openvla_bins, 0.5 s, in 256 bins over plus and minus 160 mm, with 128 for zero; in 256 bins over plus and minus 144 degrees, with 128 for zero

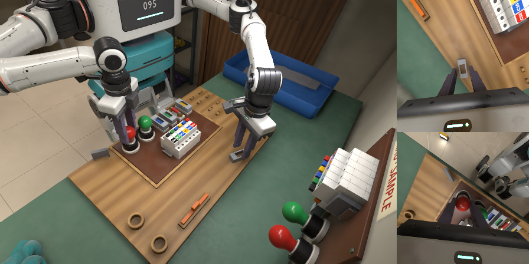R -213 5 681, -8 67 74, 24 -71 67, 42. L 138 55 715, -8 68 73, -44 -68 58, 38. Base. Camera 613, 8 -67 -74

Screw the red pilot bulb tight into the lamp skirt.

128 129 128 124 165 169 74 128 128 128 128 128 128 75 128 128 128
